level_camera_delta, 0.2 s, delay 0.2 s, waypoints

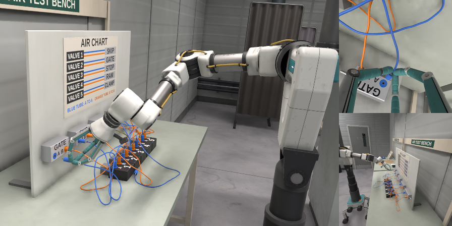R -291 471 1024, -61 78 15, -27 -3 -96, 1, tips 0 -13 199, 1 0 199, -7 4 198. Base. Camera 607, 2 26 97, 100 -7 0

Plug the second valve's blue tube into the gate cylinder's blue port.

R494498502499501500499t500505499i492495497m506497498 B500500500
